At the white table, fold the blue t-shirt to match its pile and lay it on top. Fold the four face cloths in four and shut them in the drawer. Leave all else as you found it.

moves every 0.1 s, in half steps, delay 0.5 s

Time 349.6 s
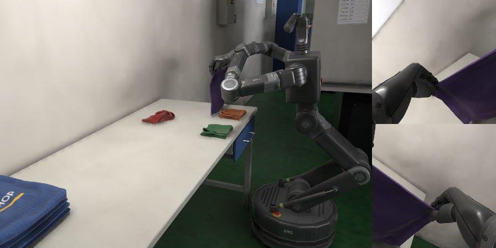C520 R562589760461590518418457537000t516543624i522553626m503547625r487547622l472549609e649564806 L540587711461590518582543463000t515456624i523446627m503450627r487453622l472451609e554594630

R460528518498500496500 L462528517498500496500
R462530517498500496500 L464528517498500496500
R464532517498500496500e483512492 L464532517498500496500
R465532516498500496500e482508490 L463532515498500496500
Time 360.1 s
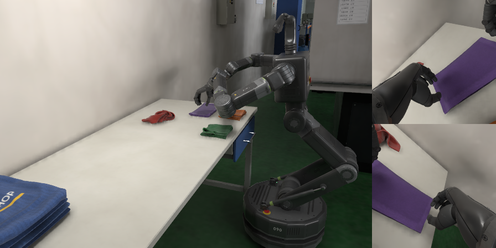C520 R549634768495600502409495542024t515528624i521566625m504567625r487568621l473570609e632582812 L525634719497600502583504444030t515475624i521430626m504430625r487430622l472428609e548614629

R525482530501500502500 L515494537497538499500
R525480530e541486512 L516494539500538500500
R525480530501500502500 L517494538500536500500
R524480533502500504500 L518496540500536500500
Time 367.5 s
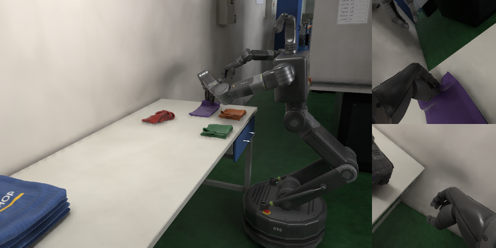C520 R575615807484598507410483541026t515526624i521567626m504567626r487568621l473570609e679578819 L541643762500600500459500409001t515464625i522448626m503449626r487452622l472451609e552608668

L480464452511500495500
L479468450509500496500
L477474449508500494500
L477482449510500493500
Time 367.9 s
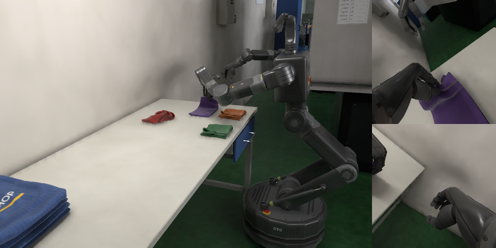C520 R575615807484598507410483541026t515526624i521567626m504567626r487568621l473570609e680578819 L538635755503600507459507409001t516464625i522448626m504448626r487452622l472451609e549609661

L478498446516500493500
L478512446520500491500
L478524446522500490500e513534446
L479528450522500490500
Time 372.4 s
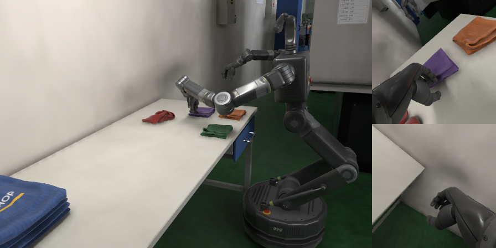C520 R575615807484598507410483541026t515526624i521567626m504567626r487568621l473570609e680578819 L509641704502600503458504409025t515473624i521434625m504433625r487433622l472431609e546610627

hold
hold
hold
hold
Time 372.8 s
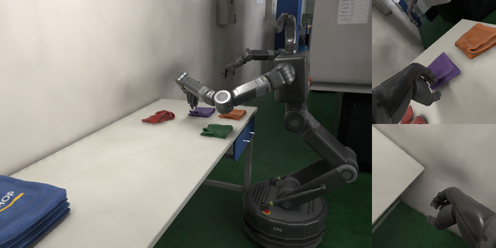C520 R575615807484598507410483541026t515526624i521567626m504567626r487568621l473570609e680578819 L509634703503600507459507409025t515473624i521434625m504433625r487433622l472431609e546608626

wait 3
B500502500
B501509500
B502519500
B503530500
L496502491502500499500 B504540500
B505549499
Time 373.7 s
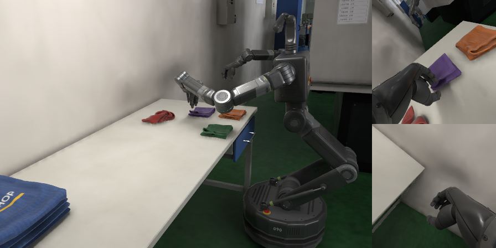C520 R575615807484598507410483541026t515526624i521567626m504567626r487568621l473570609e680578819 L509633703504600507459508409025t515473624i521434625m504433625r487433622l472431609e546608627

B506555499
B506562499
B506566499
B507569499
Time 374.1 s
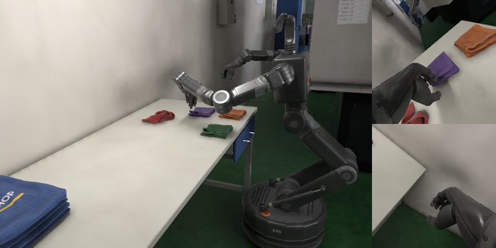C520 R570616800484598507410483541026t515526624i521567626m504567626r487568621l473570609e673578809 L505633696503600507459508409025t515473624i521434625m504433625r487433622l472431609e540608616

B508571499
B507571499
B507570499
B506566499
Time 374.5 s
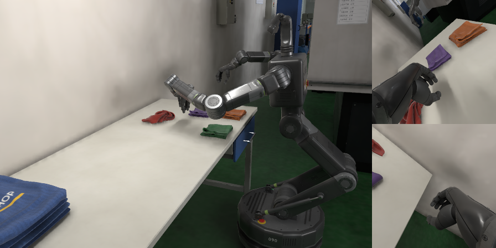C520 R560615782484598507410483541026t515526624i521567626m504567626r487568621l473570609e665578794 L494633678504600507458508409025t515473624i521434625m504433625r487433622l472431609e531608601

B506562499
B506557500
B505550500
B504541500
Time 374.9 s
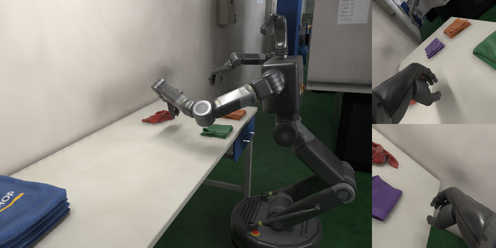C520 R546615757484598507411483541026t515526624i521567626m504567626r487568621l473570609e651578768 L479634653504600508458508410025t515473624i521434625m504433625r487433622l472431609e516608576

B503532499
B503522499
B501511500
hold
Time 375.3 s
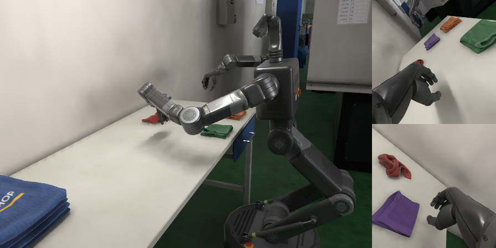C520 R533615734484598507411483542026t515526624i521567626m504567626r487568621l473570609e638578746 L466633631504600508458509410025t515473624i521434625m504433625r487433622l472431609e502608554

hold
hold
hold
hold
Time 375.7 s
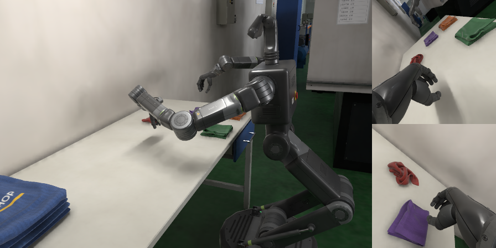C520 R525615722484598507411483542026t515526624i521567626m504567626r487568621l473570609e631578733 L459634618504600508458509410025t515473624i521434625m504433625r487433622l472431609e495608542

R485500496500504500500 L501494493498494496500t500504500i500496500m500496500r500496500l500496500
R471502498500510500500 L503490492497486495500t500509500i500490500m500491500r500490500l500490500
R452506500499516498500 L503484492497478488500t500510500i500490500m500490500r500490500l500490500
R441508501499522498500 L504482489497472484500i500493500
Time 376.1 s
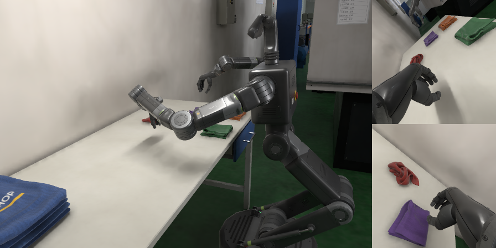C520 R526615722484598507411483542026t515526624i521567626m504567626r487568621l473570609e630578733 L459633619504600507458508410025t515473624i521434625m504433625r487433622l472431609e495608541

R434510500499524498500 L503480488497470484500
R436510499501522497500 L503480488497468484500
R436512501501522497500 L504480489499468483500
R440512499499522498500e419498487 L507480490498468481500
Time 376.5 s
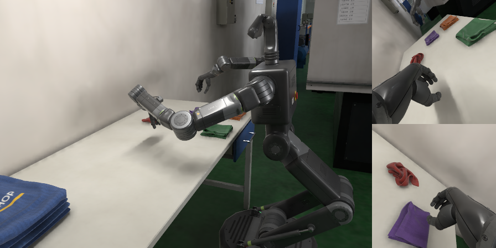C520 R522616722484599507412483544026t515526624i521567626m504567626r487568621l473570609e627578733 L459633618505600507462508408032t515477624i521430625m504429625r487429622l472427609e495608540

R443512500499522498500 L507482490499470483500
R445510501499520498500 L505482491501470482500
R450512501499520498500 L505484491502470481500
R453512502497520499500 L506482493502468481500
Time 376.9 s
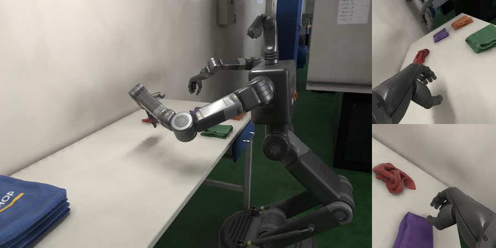C520 R510618722488599509420485558026t515526624i521567626m504567626r487568621l473570609e610579733 L460629616515599506483509402046t515483624i521423625m504423625r487422622l472421609e495608537

R457512502497520499500 L506484493503470483500
R460512503499518498500 L504484494505470482500
R461512502499518498500 L506486495507470481500
R464512503497518499500 L506484495507470481500
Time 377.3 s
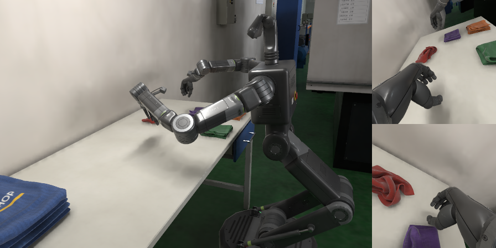C520 R497621723491599509429487569026t515526624i521567626m504567626r487568621l473570609e594579730 L461626614526596510506509401046t515483624i521423625m504422625r487422622l472420609e497609532

R466512503497518499500 L507486497507470481500
R469514504497518499500 L508486498508470483500
R470514503498518501500e453500471 L509486500508470483500
R470514503498516501500 L509486500508470483500e512502473
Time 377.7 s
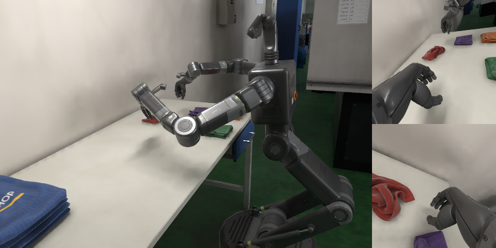C520 R487625724494599509440490580026t515526624i521567626m504567626r487568621l473570609e579580724 L462622613536591521532509406046t515483624i521423625m504422625r487422622l472420609e499610526

R472512502500516500500 L508488503509470482500e512500474
R475514503497516499500 L509488505509470482500
R476514505497516499500 L511488506511470482500
R478516506497514499500 L511490506511470482500
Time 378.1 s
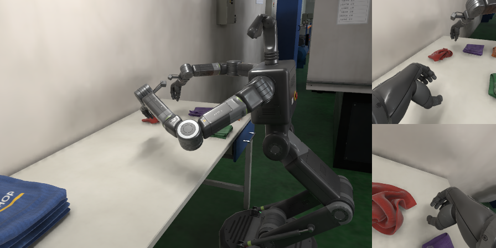C520 R480628724496600507451492587026t515526624i521567626m504567626r487568621l473570609e570582719 L463619613541585534552508415046t515483624i521423625m504422625r487422622l472420609e502612521

R482514504497514499500 L512490508512470483500
R484514503497514499500 L513490509512472483500
R488512503498510501500 L510490508511476486500
R495510503500508500500 L507492506509482491500
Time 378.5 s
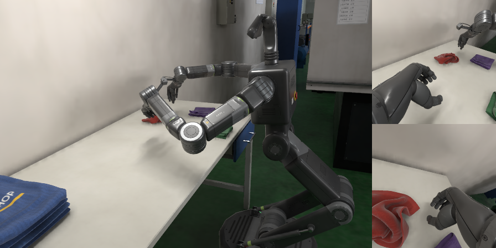C520 R474631725497600506460493592026t515526624i521567626m504567626r487568621l473570609e564582714 L465617614543578546568506427046t515483624i521423625m504422625r487422622l472420609e504612517

L506494504505490496500
hold
hold
hold
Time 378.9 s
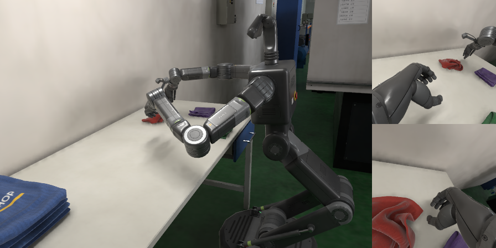C520 R470634726499600504470496595026t515526624i521567626m504567626r487568621l473570609e558584708 L467615616541568561582502443046t515484624i521423625m504422625r487422622l472420609e507614512

hold
hold
R503496503 L503498503
hold
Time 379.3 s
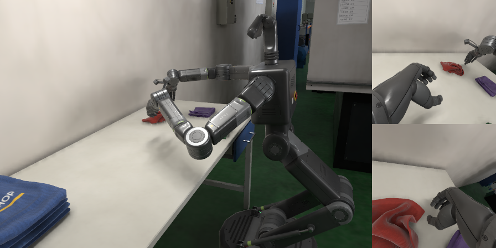C520 R469636726499600504473496596026t515526624i521567626m504567626r487568621l473570609e556584705 L467614617538564567587500451046t515484624i521423625m504422625r487422622l472420609e509615511

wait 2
R495502503498502501500
R486508504496504500500
R480516505496506500500
R476522505496508500500
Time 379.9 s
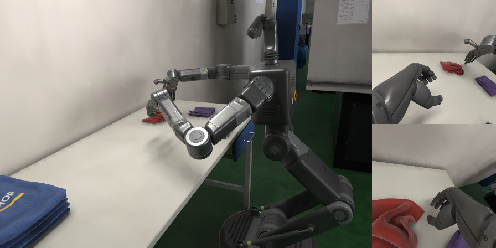C520 R469636726499600504473496596026t515526624i521567626m504567626r487568621l473570609e556584706 L467614618538564567587500450046t515484624i521423625m504422625r487422622l472420609e509615511

R479528503496508500500
R485532500498506501500
R492536497 L503498501
R498536496
R501530497500500500500
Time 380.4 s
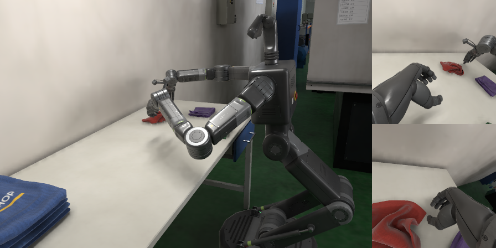C520 R466638727500600502476498597026t515526624i521567626m504567626r487568621l473570609e553585702 L467614618538564567587500450046t515484624i521423625m504422625r487422622l472420609e509615511

R504520498
R503508497
hold
hold
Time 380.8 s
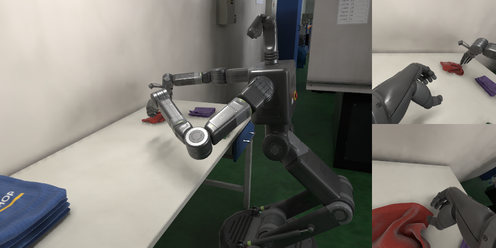C520 R462644727500600500480500598026t515526624i521567626m504567626r487568621l473570609e547588692 L467614618538564567587500450046t515484624i521423625m504422625r487422622l472420609e509615511

hold
hold
R503500501
R503504501
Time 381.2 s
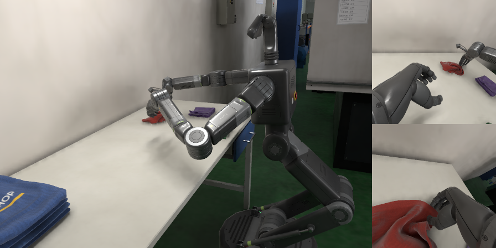C520 R462649726500600500480500598026t515526624i521567626m504567626r487568621l473570609e546591690 L467615618538564567587500450046t515484624i521423625m504422625r487422622l472420609e509615511

R504508500
R504506500
R504506500
hold
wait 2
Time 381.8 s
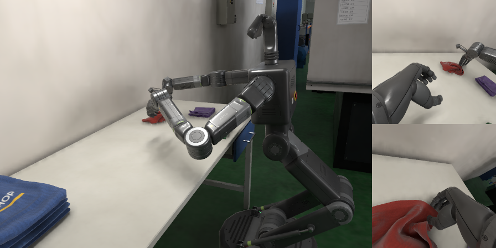C520 R462650726500600500480500598026t515526624i521567626m504567626r487568621l473570609e546591689 L467615618538564567587500450046t515484624i521423625m504422625r487422622l472420609e509615511

Rt500499500
hold
hold
hold
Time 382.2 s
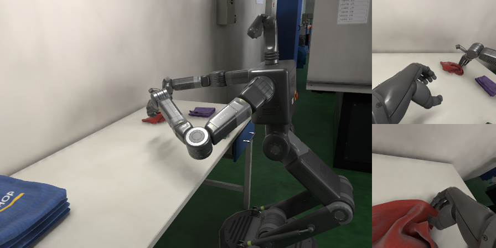C520 R462651726500600500480500598026t515527624i521567626m504567626r487568621l473570609e545591689 L467614618538564567587500450046t515484624i521423625m504422625r487422622l472420609e509615511

R504504498t500504501i500494500m500494500r500496500l500495500
R505504496
R506504493t500504500i500494500m500494500r500496500l500495500
R506506495t500506500i500494500m500494500r500496500l500494500
R506506495t500506500i500494500m500494500r500496500l500494500
R506504495i500494500m500494500r500496500l500494500
R506506495t500506500i500493500m500494500r500496500l500494500
R506506495t500506499i500493499m500494499r500496500l500494500
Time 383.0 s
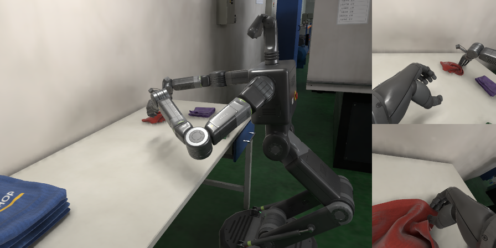C520 R462650725500600500480500598017t515530625i521561626m504562626r487564621l472565609e546591689 L467615618538564567587500450046t515484624i521423625m504422625r487422622l472420609e509615511

R506504493t500506499i500492498m500494499r500496500l500494500
R506506493t500504499i500496498m500494499r500496500l500494500
R506506493i500497499m500499499r500494500l501495500
Rt502519493i499489496m500495497r500492500
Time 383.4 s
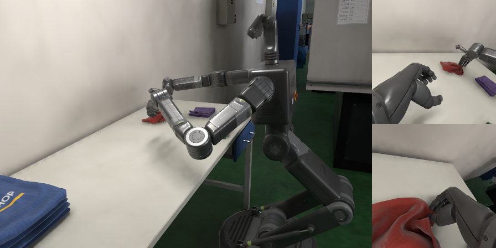C520 R462650724500600500480500598006t515535625i521556626m504556626r487559621l472559609e546592690 L467615618538564567587500450046t515484624i521423625m504422625r487422622l472420609e509615511

Rt504533485i498481492m501491495
R504504498t506542476i497475488m501488493
R504504500
hold
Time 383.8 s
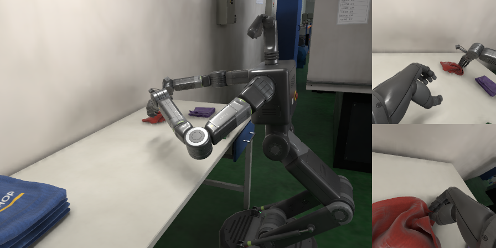C520 R462650723499600500480500598001t515536625i521552626m504551626r487554621l472551610e547592691 L467615618538564567587500450046t515484624i521423625m504422625r487422622l472420609e508615511

Ri497475487m503489494
hold
hold
hold
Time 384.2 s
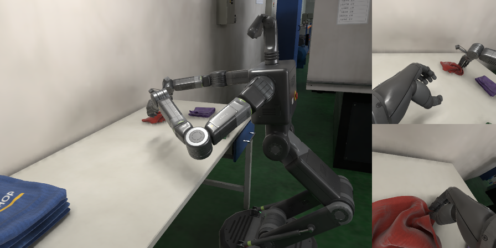C520 R462650723500600500480500598000t515538624i521552626m503550625r487547621l473549610e547592692 L467615618538564567587500450046t515484624i521423625m504422625r487422622l472420609e509615511

R504494498
R506486495502498499500
R508474490503496501500
R509462487505494502500
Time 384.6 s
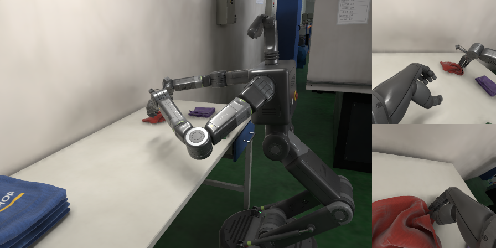C520 R463650723500600500480500598000t516539624i522551626m505550625r487547621l473549610e547592692 L467614618538564567587500450046t515484624i521423625m504422625r487422622l472420609e509615511

R508454485505494502500
R507456486504494500500
R506466489
R505476491502496499500
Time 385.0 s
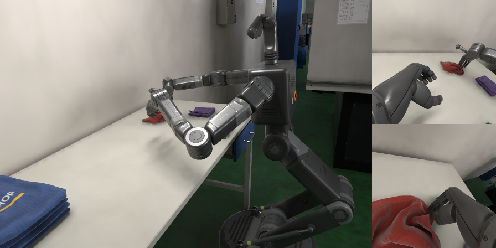C520 R463649722500600501479499598000t516539624i522551626m505550625r487547621l473549610e548591693 L467615618538564567587500450046t515484624i521423625m504422625r487422622l472420609e509615511

R503486497
hold
hold
hold
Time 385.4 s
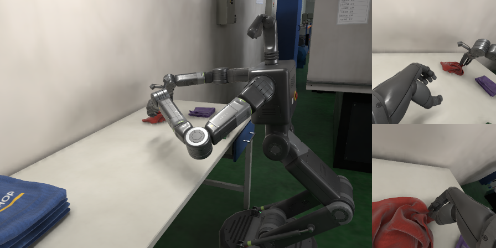C520 R464641719499600504475496597000t516539624i522551626m505550625r487547621l473549610e550588698 L467614618538564567587500450046t515484624i521423625m504422625r487422622l472420609e509615511

hold
R504482494502496499500 L503496501500496500500
R505462487504492498500 L504496500502494499500
R506438480508488498500 L505498502504490498500
R507426472509486496500e503460507 L505498502505486497500
R507418468509484496500 L507498501507484497500
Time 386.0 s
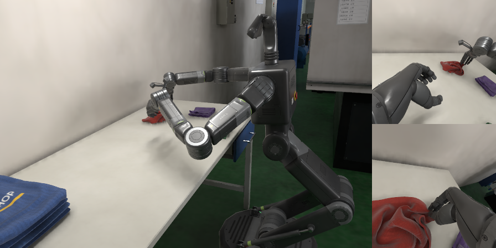C520 R464639719499600505474495596000t516539624i522551626m505550625r487547621l473549610e551587699 L467615618538564567587500450046t515484624i521423625m504422625r487422622l472420609e509615511

R509418467508484494500 L507498501507484497500
R510418464508484494500 L508496503507486497500
R511420462508482494500 L508496503508486498500
R511422462508482494500t505540477 L506498504508484498500
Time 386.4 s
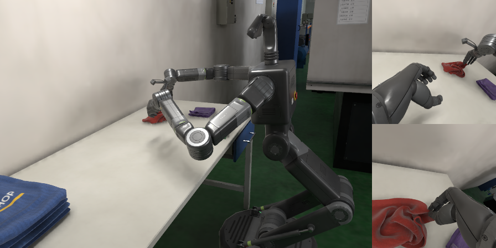C520 R464630715500600509468492594000t516539624i522551626m505550625r487547621l473549610e552584700 L467614618535562570589500455046t515484624i521423625m504422625r487422622l472420609e509615510

R511420462509484491500e496454486 L508498503508484498500
R512422459509484491500e494452483 L509496505507484497500
R516424457509484491500e497452484 L509496505505486497500
R517424457509484491500 L510496507506486499500
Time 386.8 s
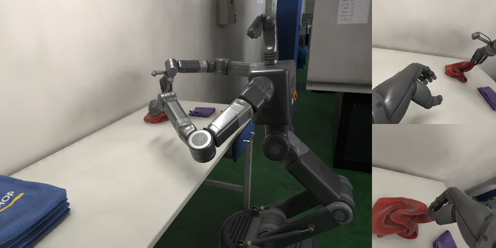C520 R466614709503599515457488589000t516539624i522551626m505550625r487547621l473549610e552575701 L468614619529558577594500465046t515484624i521423625m504422625r487422622l472420609e511617508

R517424457509486491500 L509498505508484498500
R517426455509486491500 L510496507508484498500
R517428452511484490500 L510496507508484498500
R518428450511484490500 L510496507509482500500
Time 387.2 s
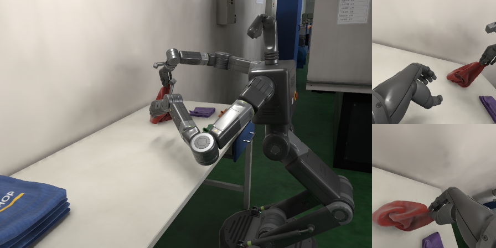C520 R468598701506597522446485583000t516539624i522551626m505550625r487547621l473549610e552566700 L469614619520553582597500476046t515484624i521423625m504422625r487422622l472420609e514619508

R518430450512486488500 L510498507509482500500
R518432448513486485500e497448455 L512498508509480500500e516534521
R517434446515484484500e501438449 L512496508511478499500
R517434446517484483500e503438444 L515494508512476501500
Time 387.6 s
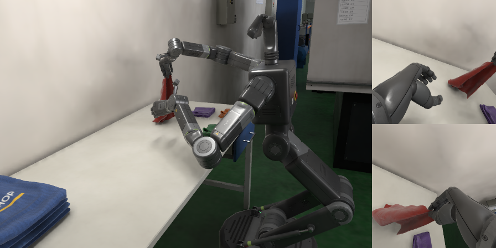C520 R472581690510595531435483574000t516539624i522551626m505550625r487547621l473549610e551556695 L470613621510547587599500488046t515484624i521423625m504422625r487422622l472420609e517625510

R516442449516486482500e505444440 L514496507512476501500
R513454457513488485500e502458446 L514496507510480502500
R510466469508492490500 L511496504507484501500
R507482486504496494500 L506498504
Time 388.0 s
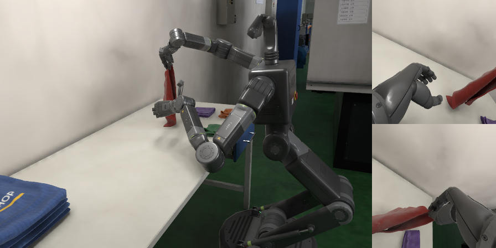C520 R475567679515590541426483565000t516539624i522551626m505550625r487547621l473549610e551545686 L471613622498541591600500503046t515484624i521423625m504422625r487422622l472420609e521633514

hold
hold
R504498500
hold
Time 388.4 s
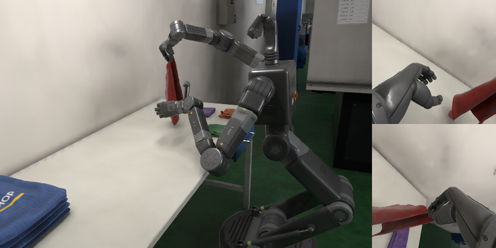C520 R477558671520584550419485557000t516539624i522551626m505550625r487547621l473549610e552537677 L473612623485535592599500516046t515484624i521423625m504422625r487422622l472420609e525639520

hold
hold
hold
hold
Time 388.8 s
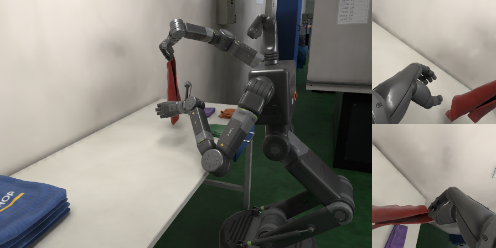C520 R477557670521583551419486556000t516539624i522551626m505550625r487547621l473549610e551536675 L473612623483534592598500518046t515484624i521423625m504422625r487422622l472420609e526641522

hold
hold
hold
hold
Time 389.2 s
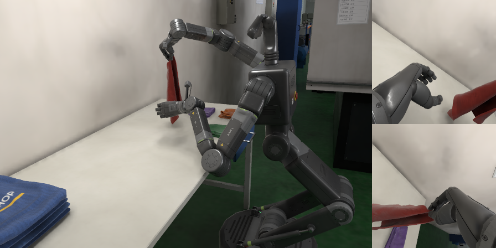C520 R478557670521583551419486556000t516539624i522551626m505550625r487547621l473549610e551536675 L473612623483534592598500518046t515484624i521423625m504422625r487422622l472420609e526641522

hold
hold
hold
hold
